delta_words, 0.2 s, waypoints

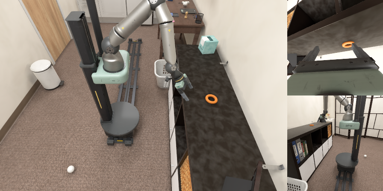R 299 744 668, 59 76 -26, 40 0 92, 110. Base. Camera 1603, 0 76 65, 100 0 0

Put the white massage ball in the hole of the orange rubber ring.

R left 51 down 1 near 19 cw 4 B500500500
